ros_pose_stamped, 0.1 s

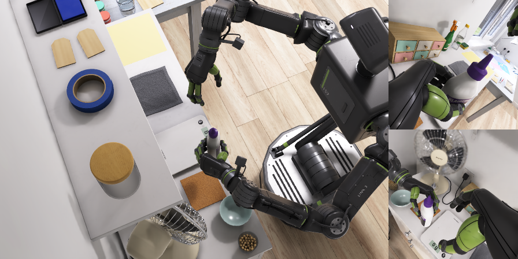R 513 -113 335, -11 28 -95, 92 38 1, 67, tips 15 6 124, 24 88 125, 6 89 125, -10 40 66, -21 39 60. L 545 -15 186, -42 -80 -42, -89 46 1, 36, tips 15 -20 125, 21 -71 125, 4 -72 125, -13 -71 121, -28 -67 109. Camera 794 542 1568, -14 -41 -90, -92 40 -4
right_pose: {position: {x: 0.5128, y: -0.1127, z: 0.3348}, orientation: {x: -0.549, y: -0.822, z: -0.088, w: 0.125}}
right_gripper: {position: 0.0674}
right_thumb: {thumb_x: 0.0150, thumb_y: 0.0058, thumb_z: 0.1243}
right_index: {index_x: 0.0239, index_y: 0.0878, index_z: 0.1254}
right_middle: {middle_x: 0.0060, middle_y: 0.0886, middle_z: 0.1254}
right_ring: {ring_x: -0.0096, ring_y: 0.0405, ring_z: 0.0660}
right_little: {little_x: -0.0209, little_y: 0.0392, little_z: 0.0597}
left_pose: {position: {x: 0.5451, y: -0.0147, z: 0.1861}, orientation: {x: 0.439, y: -0.720, z: 0.277, w: 0.461}}
left_gripper: {position: 0.0359}
left_thumb: {thumb_x: 0.0152, thumb_y: -0.0201, thumb_z: 0.1245}
left_index: {index_x: 0.0212, index_y: -0.0706, index_z: 0.1255}
left_middle: {middle_x: 0.0040, middle_y: -0.0715, middle_z: 0.1253}
left_ring: {ring_x: -0.0127, ring_y: -0.0710, ring_z: 0.1214}
left_little: {little_x: -0.0276, little_y: -0.0668, little_z: 0.1094}

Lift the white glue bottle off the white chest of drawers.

right_pose: {position: {x: 0.5145, y: -0.0974, z: 0.3451}, orientation: {x: -0.506, y: -0.842, z: -0.099, w: 0.159}}
right_gripper: {position: 0.0676}
right_thumb: {thumb_x: 0.0152, thumb_y: 0.0055, thumb_z: 0.1243}
right_index: {index_x: 0.0239, index_y: 0.0880, index_z: 0.1253}
right_middle: {middle_x: 0.0058, middle_y: 0.0880, middle_z: 0.1253}
right_ring: {ring_x: -0.0104, ring_y: 0.0405, ring_z: 0.0660}
right_little: {little_x: -0.0206, little_y: 0.0392, little_z: 0.0598}
left_pose: {position: {x: 0.5224, y: -0.0382, z: 0.1980}, orientation: {x: 0.376, y: -0.752, z: 0.240, w: 0.485}}
left_gripper: {position: 0.0212}
left_thumb: {thumb_x: 0.0168, thumb_y: -0.0375, thumb_z: 0.1212}
left_index: {index_x: 0.0209, index_y: -0.0607, index_z: 0.1234}
left_middle: {middle_x: 0.0042, middle_y: -0.0669, middle_z: 0.1242}
left_ring: {ring_x: -0.0126, ring_y: -0.0685, ring_z: 0.1207}
left_little: {little_x: -0.0275, little_y: -0.0667, little_z: 0.1094}
